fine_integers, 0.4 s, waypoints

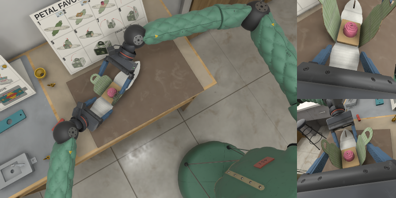R 761 186 903, -21 82 -53, 98 19 -10, 110. L 733 277 821, 16 -76 -64, -98 -21 0, 80. Camera 451 258 1781, 18 -16 -97, -65 -76 0
76150,18617,90278,-14557,-16599,-6945,10971,73268,27654,82134,18956,-15345,8946,8045

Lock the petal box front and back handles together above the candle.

75272,18629,91253,-13956,-17070,-8013,10969,73247,27653,81985,18983,-15341,8905,7061
